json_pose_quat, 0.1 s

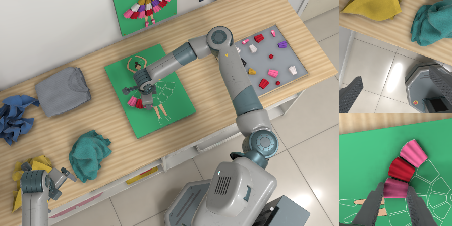R 596 -219 841, 0 0 -100, 71 -70 0, 43. L 561 324 1104, 0 0 -100, 0 -100 0, 128. Base. Camera 118 228 2479, 21 -27 -94, -81 -59 -1
{"right": {"position": [0.596, -0.219, 0.841], "rotation": [0.000, 0.922, 0.386, -0.002], "gripper": 0.043}, "left": {"position": [0.561, 0.324, 1.104], "rotation": [0.000, 1.000, 0.001, -0.001], "gripper": 0.128}, "base": [0.000, 0.000, 0.000]}

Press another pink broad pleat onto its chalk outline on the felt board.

{"right": {"position": [0.596, -0.219, 0.836], "gripper": 0.037}}
